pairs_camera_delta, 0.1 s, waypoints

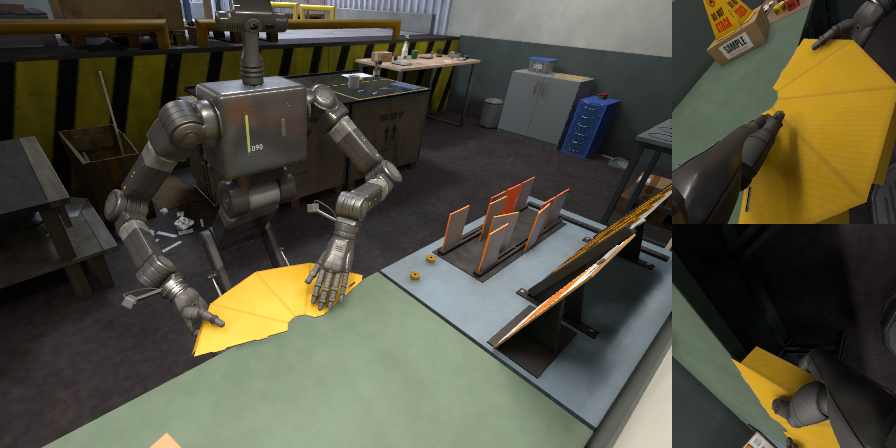R -272 244 854, 91 11 -40, 5 93 36, 3, tips 15 35 125, 21 52 126, 4 53 125, -12 51 122, -27 53 109. L -24 159 1005, -13 76 63, 26 -59 77, 29, tips 55 -104 74, 27 -143 97, 4 -153 102, -18 -145 97, -40 -121 88. Base. Camera 1487, 3 -85 -53

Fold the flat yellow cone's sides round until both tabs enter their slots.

R: position x=+0 y=-1 z=-1 rotation rx=+0.0 ry=+0.0 rz=+0.3 grip=-3 thumb thumb_x=+4 thumb_y=+31 thumb_z=-14 index index_x=-2 index_y=-17 index_z=-8 middle middle_x=+0 middle_y=-6 middle_z=-4 ring ring_x=+0 ring_y=-3 ring_z=+0 little little_x=+0 little_y=-3 little_z=+0 | L: position x=+0 y=+5 z=+7 rotation rx=+4.1 ry=+0.7 rz=-0.5 grip=-15 thumb thumb_x=+0 thumb_y=+0 thumb_z=+0 index index_x=+0 index_y=+0 index_z=+0 middle middle_x=-1 middle_y=+11 middle_z=+12 ring ring_x=-1 ring_y=+1 ring_z=+1 little little_x=-1 little_y=-2 little_z=-3 | base forward=+0 left=+0 turn_left=+0.0
